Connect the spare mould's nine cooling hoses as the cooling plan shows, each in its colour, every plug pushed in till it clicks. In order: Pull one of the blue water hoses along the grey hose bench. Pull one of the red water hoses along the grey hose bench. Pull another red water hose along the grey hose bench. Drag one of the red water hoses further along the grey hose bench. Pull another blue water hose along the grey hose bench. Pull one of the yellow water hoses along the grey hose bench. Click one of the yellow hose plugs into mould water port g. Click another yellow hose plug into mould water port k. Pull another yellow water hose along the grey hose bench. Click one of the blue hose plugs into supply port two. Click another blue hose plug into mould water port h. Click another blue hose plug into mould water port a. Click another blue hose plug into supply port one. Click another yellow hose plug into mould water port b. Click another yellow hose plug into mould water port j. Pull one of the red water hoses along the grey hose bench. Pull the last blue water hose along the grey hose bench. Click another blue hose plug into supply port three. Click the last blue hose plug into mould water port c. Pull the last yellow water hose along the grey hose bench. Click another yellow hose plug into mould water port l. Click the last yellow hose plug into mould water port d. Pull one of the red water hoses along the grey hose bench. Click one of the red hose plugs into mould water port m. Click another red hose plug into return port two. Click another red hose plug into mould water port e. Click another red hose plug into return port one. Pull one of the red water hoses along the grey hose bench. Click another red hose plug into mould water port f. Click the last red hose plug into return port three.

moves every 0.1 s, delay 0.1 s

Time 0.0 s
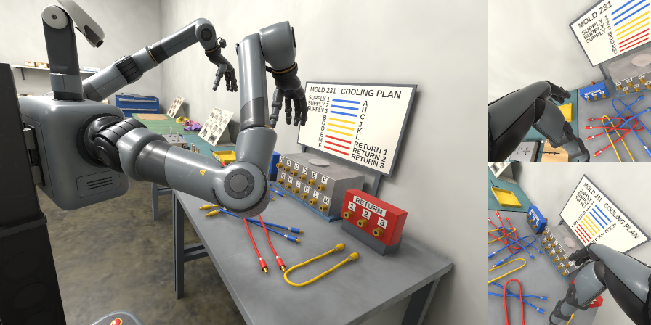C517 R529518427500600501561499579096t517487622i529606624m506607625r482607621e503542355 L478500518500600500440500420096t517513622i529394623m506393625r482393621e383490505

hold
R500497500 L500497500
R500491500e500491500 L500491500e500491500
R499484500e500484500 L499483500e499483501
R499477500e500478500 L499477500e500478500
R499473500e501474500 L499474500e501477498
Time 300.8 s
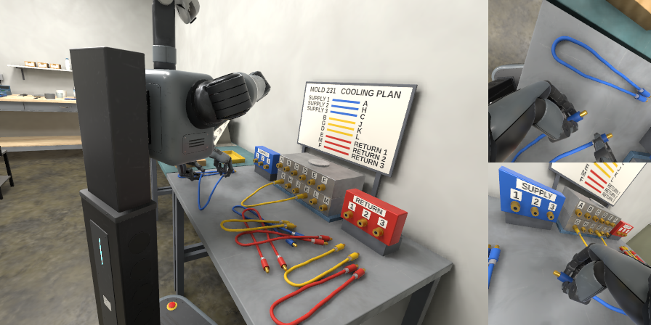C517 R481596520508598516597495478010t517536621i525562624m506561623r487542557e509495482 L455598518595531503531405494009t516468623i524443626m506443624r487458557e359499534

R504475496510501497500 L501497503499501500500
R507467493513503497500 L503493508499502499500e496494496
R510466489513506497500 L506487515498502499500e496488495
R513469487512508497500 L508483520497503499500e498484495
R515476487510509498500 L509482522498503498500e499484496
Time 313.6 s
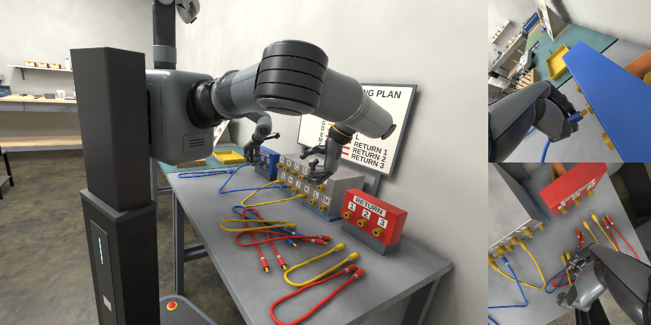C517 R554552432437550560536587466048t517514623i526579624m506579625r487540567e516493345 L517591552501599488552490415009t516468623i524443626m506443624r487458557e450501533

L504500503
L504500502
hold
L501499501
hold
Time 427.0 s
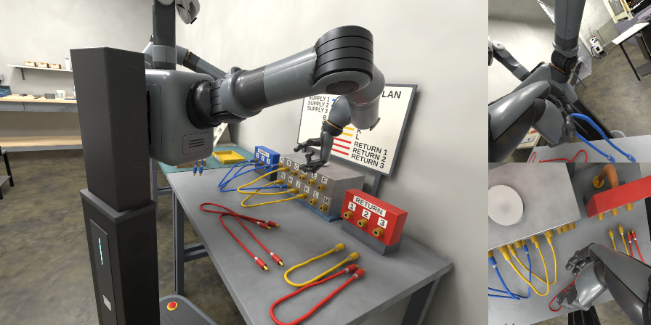C517 R554552456424550542544587476047t517515624i526579625m506579625r487541566e540484363 L457523521480593470553536577000t518461607i525445609m506455563r486457556e401464538

L492505522497482501500e479513507
L492505522497483501500e477516507
L491504521497483501500e477518507
L491504521498482501500e476518505
L491504521498482501500
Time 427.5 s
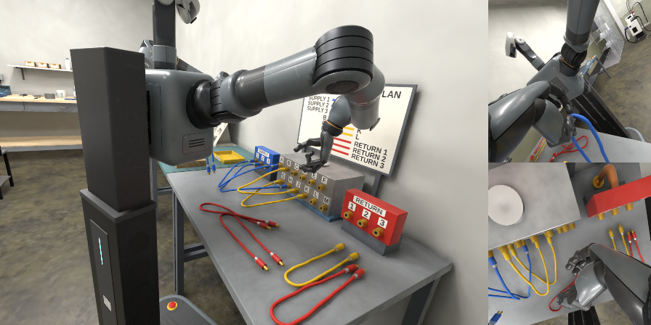C517 R554552456424550542544587476047t517515624i526579625m506579625r487541566e540483363 L452526532490591459524542588000t518461607i525445609m506455563r486457556e389472541

L491505520497482500500
L491507518497483500500
L492514508498483500500e478514499
L495523496499484500500
L498529482500490500500
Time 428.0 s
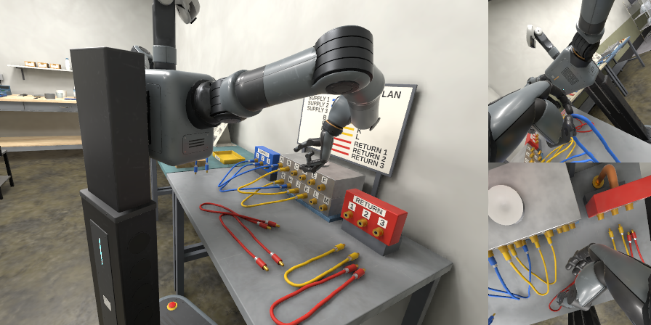C517 R554552456424550542544587476047t517515624i526579625m506579625r487541566e540484363 L448531540504589454493546589000t518461607i525445609m506455563r486457556e377479539

L501532470502496500500e486511499
L503533464503498500500
L504532463503499500500
L504531463504500500500
L504530463505500500500
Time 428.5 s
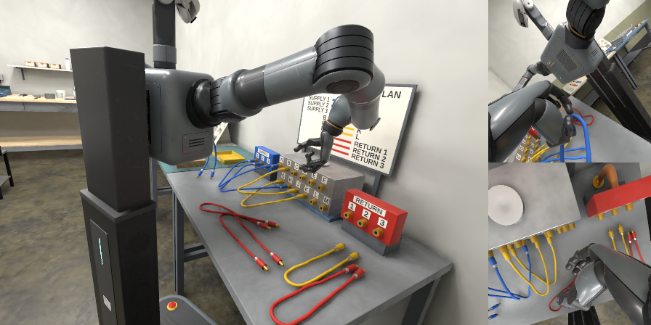C517 R554552456424550542544587476047t517515624i526579625m506579625r487541566e541483363 L450549523506591458486542590000t518461607i525445609m506455563r486457556e372483539

L503530462505500500500
L503530461506500500500
L504531463506500500500
L504532464506500500500e516503507
L503535467507500501500
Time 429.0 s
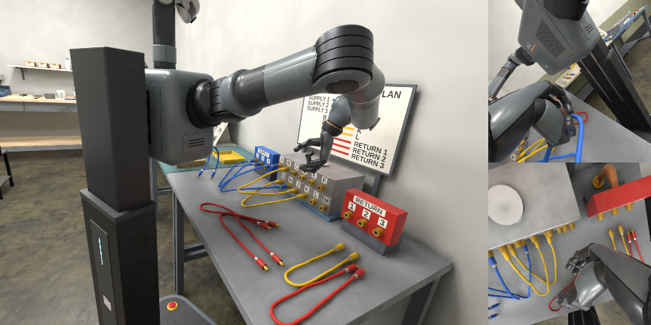C517 R554552456424550542544587476047t517515624i526579625m506579625r487541566e541483363 L453566502504595468486532594000t518461607i525445609m506455563r486457556e377486542

L503537469508500501500
L503539471508500500500e522518511
L502540473509500500500
L502541475509500500500
L502541476508500500500
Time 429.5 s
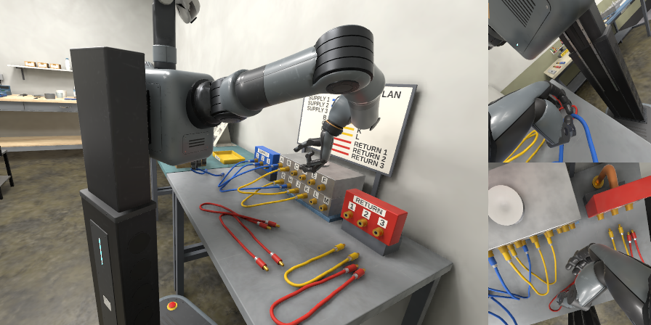C517 R554552456424550542544587476047t517515624i526579625m506579625r487541566e540483363 L455588486502599483485517597000t518461607i525445609m506455563r486457556e393494548

L503538479508500500500
L502534482507500500500
L501530484506500500500
L500524485505500500500
L501517486504500500500
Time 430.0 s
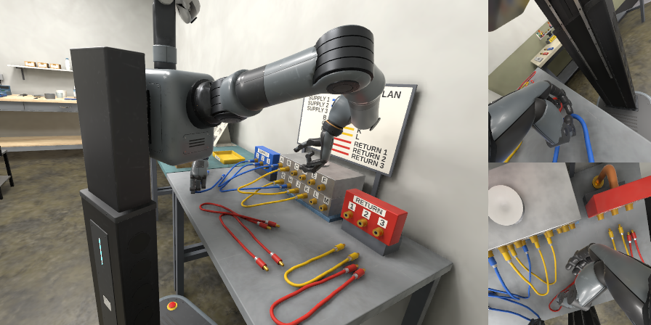C517 R554552456424550542544587476047t517515624i526579625m506579625r487541566e541483363 L457607476500600496485504599000t518461607i525445609m506455563r486457556e414502549

L501510486
L501505490501501500500
L501502494
L500501497
hold
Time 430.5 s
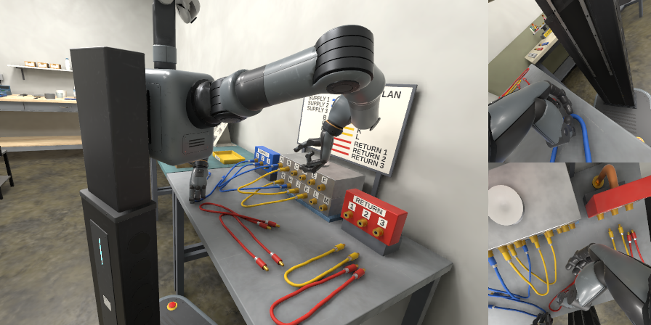C517 R554552456424550542544587476047t517515624i526579625m506579625r487541566e541483363 L457612471500600499486500599000t518461607i525445609m506455563r486457556e423503548

hold
Lt503481489
Lt501490499i499509498m500501503r500501502
Lt500514512i501487511m500500506r500501505
Lt500527514i503470514m500502508r500502509
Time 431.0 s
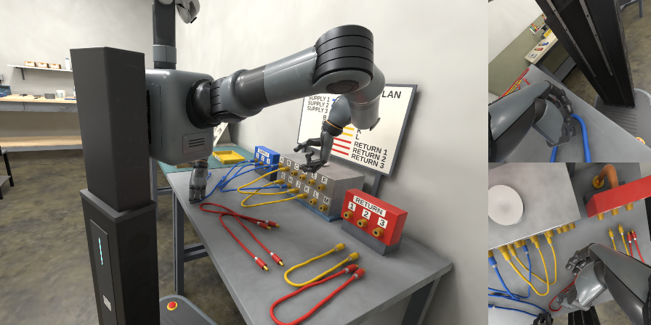C517 R554552456424550542544587476047t517515624i526579625m506579625r487541566e541483363 L457611471500600499486501599000t518461610i525445612m506456566r487458558e422503548

Lt500536512i503466511m500501508r500501508
Lt500538508i503464507m500500506
Lt499539503i503464503r500500502
L500513504501499499500t499537500i503469500
L500514506t498536497i502479497
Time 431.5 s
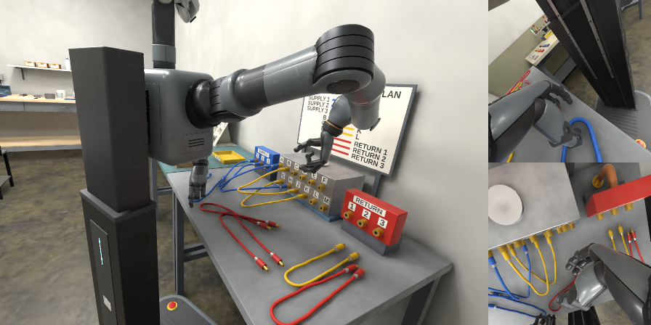C517 R554552455424550542544587476047t517515624i526579625m506579625r487541566e541483363 L457608469499600500485500599041t519486621i528400623m506456575r487459566e424500547

Lt498534496i499505500
L500513508i498515502
L500509505t499499500i498516505
L500505504t500475504i498523506m500500498r500500499
L500503504t501465504i498528505m500500497r500500497
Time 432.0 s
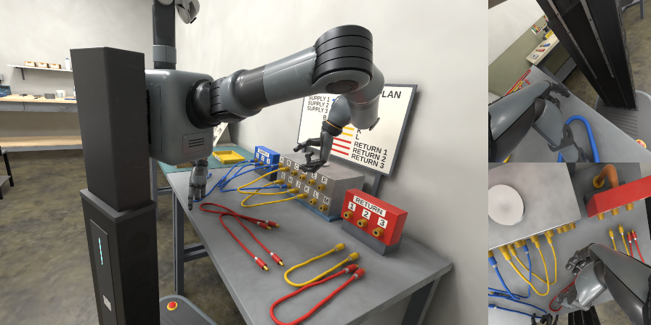C517 R554552456424550542544587476047t517515624i526579625m506579625r487541566e541483363 L457609470500600499485501599071t516514620i529396622m506456574r487459566e422501548

L500503504t501461502i497533503
L500504504t502466498i497531500m500500497r500500497
L500503505t502479498i498524499m500500497r500500497
L500498506t500517500i501495498m500500503r500500503
L500490505i501484497
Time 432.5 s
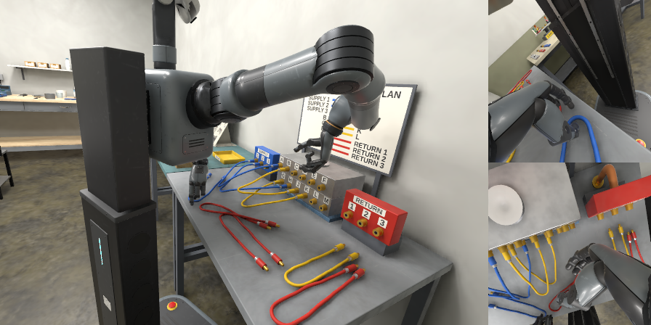C517 R554552456424550542544587476047t517515624i526579625m506579625r487541566e541483363 L457607472500600499485501599017t518475622i526426625m506456571r487460562e420500548

L500474501i502483499
L500463499i501495500r500500502
L500467499
L500478500
L500490501
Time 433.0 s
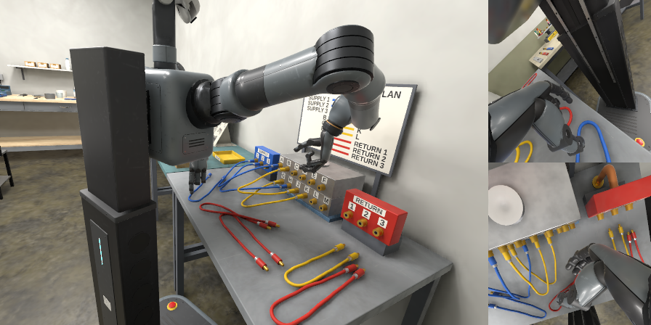C517 R554552456424550542544587476047t517515624i526579625m506579625r487541566e541483363 L457592472500600500485500599046t517496622i527411624m506456574r487460567e415487547

L500497501
L500500500
hold
hold
Lt500502500i500498500m500500504
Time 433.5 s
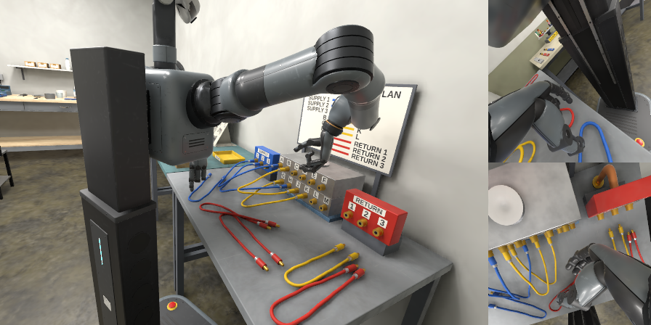C517 R554552456424550542544587476047t517515624i526579625m506579625r487541566e541483363 L457592472500600500485500599046t517496622i527411624m506456574r487460567e415486547

Lt500507501i501493501m500495522
Lt500511501i501487500m500473542
Lt500514500i501487500m500448544
Li501493500m500448527
Lt500506499i500496499m500462508
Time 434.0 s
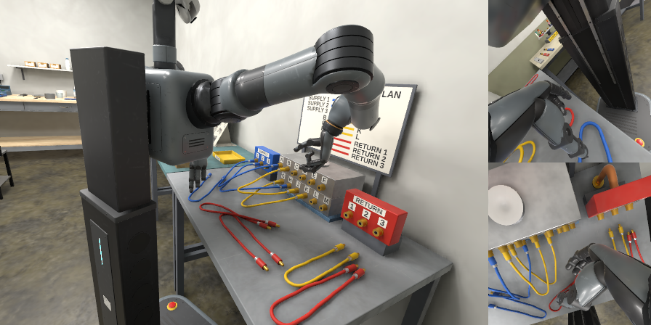C517 R554552456424550542544587476047t517515624i526579625m506579625r487541566e541483363 L457592472500600500485500599091t517511622i529395624m506411625r487460567e415486547

Lm500481500
Lm500492499
hold
hold
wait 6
L500493501500501500500t500490502i500502500m500504500
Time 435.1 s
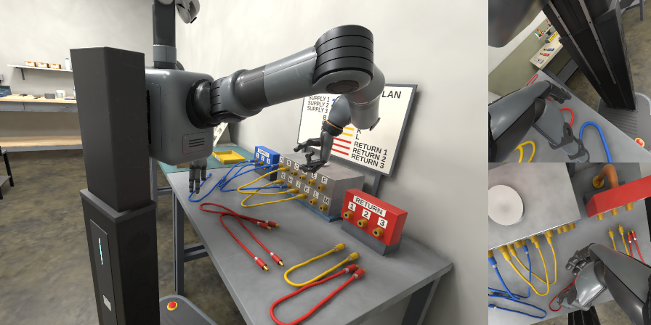C517 R554552456424550542544587476047t517515624i526579625m506579625r487541566e541483363 L457592472500600500485500599096t516513622i529398625m506393624r487460567e415486547

L500485504500502500500t500484502i499507500m500510500
L501478510500506500500t500483501i499510499m500513500
L501474516500512500500t500488500m500512500
L502478520500516500500t500489500i499507499m500512500
L503484521500517501500t500492500i499510500m500512500
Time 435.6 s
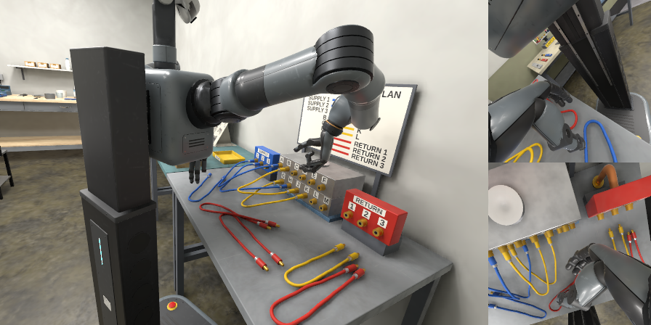C517 R554552456424550542544587476047t517515624i526579625m506579625r487541566e541483363 L457581477501600500498500600069t517494624i528409624m506408624r487460567e407480546

L503489521499518501500t500495500i499507500m500508500
L502492521499518501500t501489499i500504500m500501500r500500499
L502494520500518501500t500499500i500502500m500502500r500501500
L502495519500518500500t500497500i500503500m500503500r500500499
L502496519500518500500t501487498i499510499m500511498r500500498
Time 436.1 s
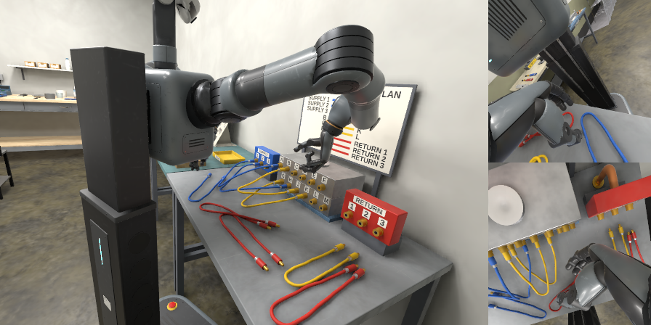C517 R554552456424550542544587476047t517515624i526579625m506579625r487541566e540483363 L458576489500600498532502595050t517484623i527418625m506417624r487460567e407480546

L502497520500518501500t500501500i500503500m500503500r500499500
L502497520500518501500r500500501
L502498519501518500500
L502499519501518500500
L502500520500518501500
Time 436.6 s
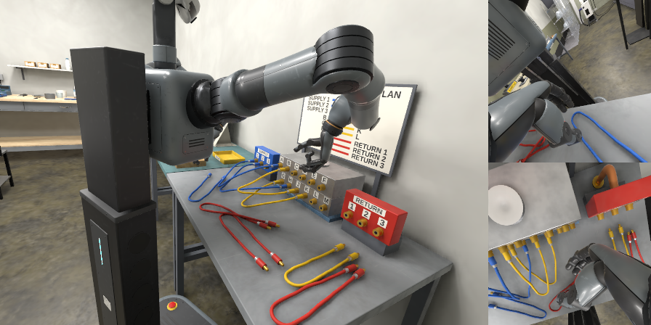C517 R554552456424550542544587476047t517515624i526579625m506579625r487541566e541483363 L459574500499600498563502578047t517484623i526422624m506421624r487460567e412480545

L502500519500517501500
L502500519500517500500
L502501519500518500500e511496496
L502502519501518501500
L502502520501518500500
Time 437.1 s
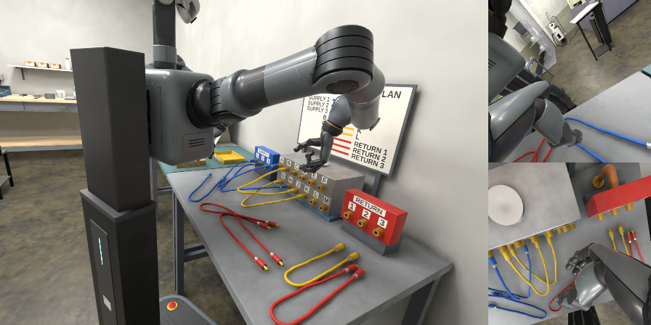C517 R554552456424550542544587476047t517515624i526579625m506579625r487541566e541483363 L459575511498600498585503552047t517485623i526421624m506421624r487460567e418479544

L502503520500518500500
L502504519500518501500
L502504519501518501500
L502505519501518500500
L502507520501517500500
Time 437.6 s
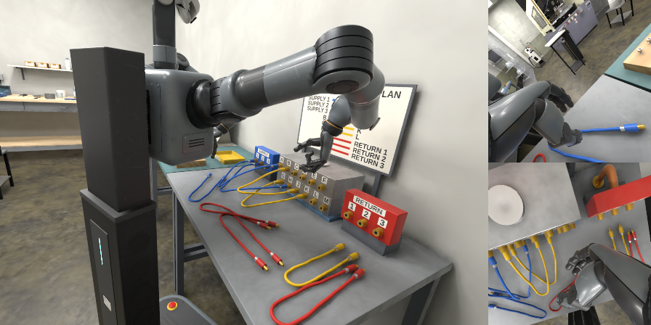C517 R554552456424550542544587476047t517515624i526579625m506579625r487541566e540483363 L460577522496600499598504520047t517485623i526421624m506421624r487460567e421479543

L502509520501517501500
L502510520500518501500
L502513520500518500500
L502518520501517500500
L502527519501515500500
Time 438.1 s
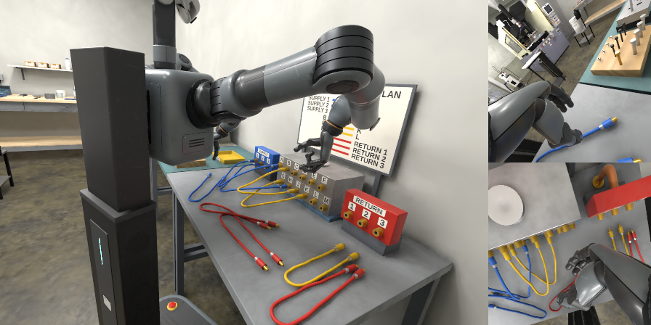C517 R554552456424550542544587476047t517515624i526579625m506579625r487541566e541483363 L461583533495600500599505486047t517485623i526421624m506421624r487460567e425482543

L501533516500512500500e512514500
L501528510500507500500
L501518505
L500509501
hold
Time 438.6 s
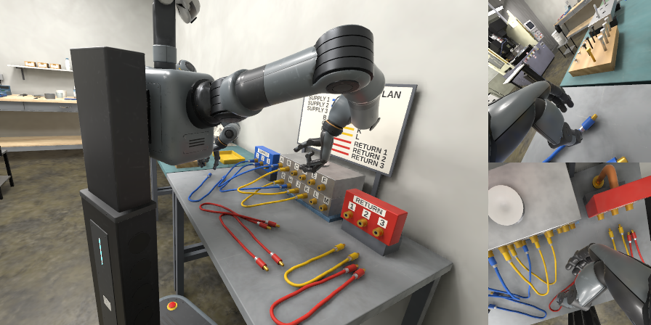C517 R554552456424550542544587476047t517515624i526579625m506579625r487541566e541483363 L461596540495600501596505472047t517485623i526421624m506421624r487460567e430488543

L499500500
hold
L500500500t500497500i500502500m500503500
L501503500500497500500t500492500i499508500m500508500
L501507500500494500500t500499500i500502500m500502500
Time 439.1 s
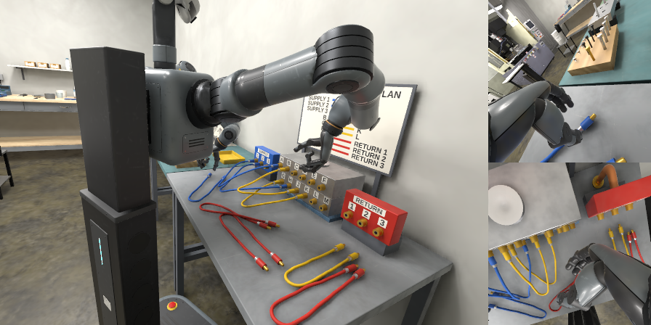C517 R554552456424550542544587476047t517515624i526579625m506579625r487541566e541483363 L461597539495600501596505472045t517484624i526422624m506422624r487460567e430489544

L502511501500490500500t500491499i500504500m500504499r500500499
L503515502500487500500t500499500m500502500r500500501
L502518502500489500500t500496500i500505500m500504500r500500501
L501519501500493499500t500497500i500504500m500504500r500500501
L500516500i500504500m500504500
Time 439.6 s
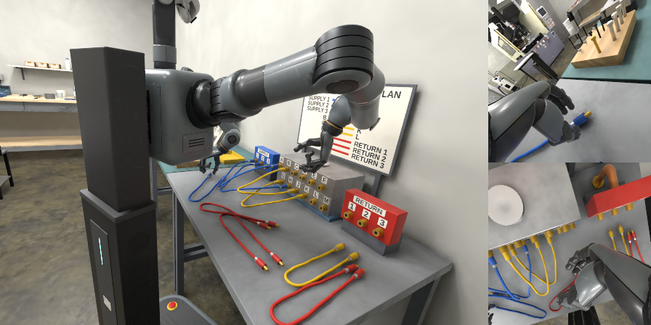C517 R554552456424550542544587476047t517515624i526579625m506579625r487541566e541483363 L462605540495600500599505490032t517478623i526429625m506429624r487460567e431497544

L500513500t500494499i500503499m500503499r500500499
Lt501482495i499509498m500508497r500500497
L498506500t503472491i499514496m500513495
L497505501500500501500t502476492m500511497r500500497
Lt502488496i499508498m500506499r500500497
